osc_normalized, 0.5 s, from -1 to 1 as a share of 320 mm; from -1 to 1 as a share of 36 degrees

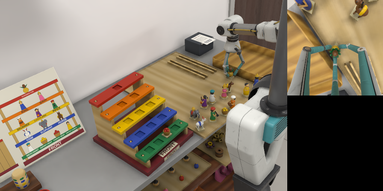R 532 -682 39, -1 0 -100, 88 48 -1, 29, tips 0 -21 199, 18 10 199, -18 10 200. Base. Camera -304 687 1028, 62 -54 -57, -70 -71 -9

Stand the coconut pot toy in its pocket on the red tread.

[0.000, -0.001, 0.041, 0.000, 0.000, 0.000, 0.87, 0.000, 0.029, -0.003, -0.030, -0.016, -0.006, 0.031, -0.017, -0.006, 0.000, 0.000, 0.000]
